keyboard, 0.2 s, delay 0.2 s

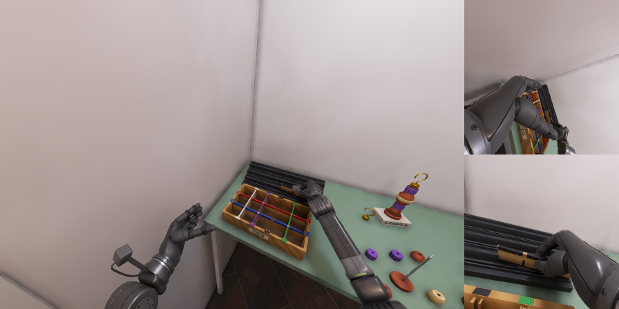R 353 560 585, -11 80 59, 59 -42 69, 0, tips 16 39 124, 24 53 125, 8 53 125, -10 41 58, -21 40 53. L -85 390 303, 83 -13 54, 49 -27 -83, 96, tips 15 12 123, 21 -106 124, 4 -106 125, -13 -107 122, -28 -104 102. Base. Camera 1489, 0 50 86, 100 0 0

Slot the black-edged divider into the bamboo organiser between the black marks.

R> a15 r11 s11 k4 q10 j1 ring 0 1 -1
